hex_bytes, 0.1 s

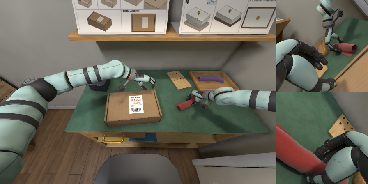R 350 517 336, -1 100 2, -34 -2 94, 23, tips 12 15 106, 22 49 105, 4 52 106. L 61 396 343, 39 92 2, -92 39 -3, 29, tips 12 -19 104, 18 -60 105, 3 -60 105. Base. Head 0 43. Camera 540, 0 78 62, 100 0 0

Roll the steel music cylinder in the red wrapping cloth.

7F68037CD800800826E70800800800800800800800800800800800800800800800A48800800800800800800800800800800800800800800
